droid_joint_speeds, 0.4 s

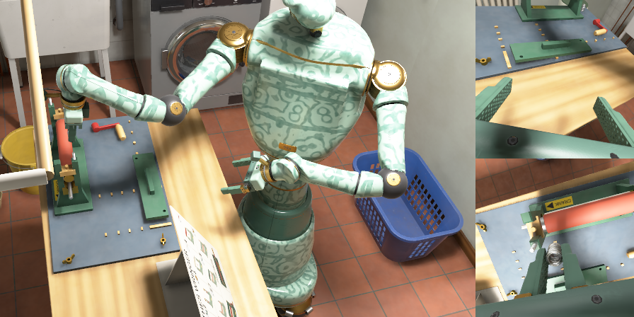R joints 73 14 54 71 4 -145 -133, 449 -604 292, 6 -12 -99, -85 -52 2, 19. L joints 63 21 -91 110 70 -36 8, 330 -136 173, 0 -85 -53, -100 -1 1, 110. Torso joints 438. Base. Camera 1549 125 1532, -69 -14 -71, -29 95 9

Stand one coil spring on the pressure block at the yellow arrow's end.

[0.09, 0.16, -0.19, -0.57, 0.00, 0.32, 0.13, 1.00, 0.00, 0.00, 0.00, 0.00, 0.00, 0.00, 0.00, 0.00, 0.000, 0.000, 0.000, 0.000]
